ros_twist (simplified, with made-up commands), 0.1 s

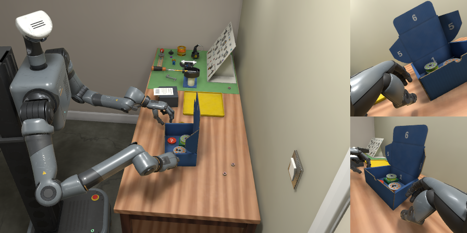R 555 -226 868, 2 49 -87, 95 26 17, 34, tips 17 23 123, 26 76 125, 6 70 125, -13 40 66. L 590 81 867, 38 -25 -89, -91 9 -41, 31, tips 17 -23 124, 26 -70 124, 6 -70 124, -13 -40 67. Base. Camera 437 -1217 1893, 12 79 -61, 99 -13 3

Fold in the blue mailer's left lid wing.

right_twist: {linear: {x: -0.018, y: -0.070, z: 0.124}, angular: {x: 0.00, y: 0.00, z: 0.00}}
right_gripper: {position: 0.032}
right_thumb: {thumb_x: 0.000, thumb_y: 0.000, thumb_z: 0.000}
right_index: {index_x: 0.000, index_y: 0.000, index_z: 0.000}
right_middle: {middle_x: 0.000, middle_y: 0.000, middle_z: 0.000}
right_ring: {ring_x: 0.000, ring_y: 0.000, ring_z: 0.000}
left_twist: {linear: {x: -0.002, y: 0.077, z: 0.121}, angular: {x: 0.00, y: 0.00, z: 0.00}}
left_gripper: {position: 0.030}
left_thumb: {thumb_x: 0.000, thumb_y: 0.000, thumb_z: 0.000}
left_index: {index_x: 0.000, index_y: 0.000, index_z: 0.000}
left_middle: {middle_x: 0.000, middle_y: 0.000, middle_z: 0.000}
left_ring: {ring_x: 0.000, ring_y: 0.000, ring_z: 0.000}
cmd_vel: {linear: {x: 0.000, y: 0.000}, angular: {z: 0.00}}
